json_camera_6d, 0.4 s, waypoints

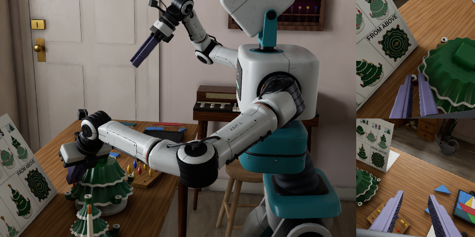R -150 -200 1684, -64 76 11, -19 -29 94, 52. L -300 171 1377, -38 60 71, 80 -17 58, 12. Base. Camera 689, 1 -96 -29
{"right": {"position": [-0.150, -0.200, 1.684], "rotation": [-0.745, -0.582, -0.324, -0.186, -0.286, 0.940], "gripper": 0.052}, "left": {"position": [-0.300, 0.171, 1.377], "rotation": [-0.465, -0.784, 0.411, 0.800, -0.172, 0.575], "gripper": 0.012}, "base": [0.000, 0.000, 0.000]}

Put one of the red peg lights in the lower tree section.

{"right": {"position": [-0.150, -0.199, 1.684], "rotation": [-0.745, -0.581, -0.327, -0.188, -0.288, 0.939], "gripper": 0.052}, "left": {"position": [-0.324, 0.188, 1.401], "rotation": [-0.473, -0.783, 0.403, 0.788, -0.172, 0.591], "gripper": 0.000}, "base": [0.000, 0.000, -0.001]}
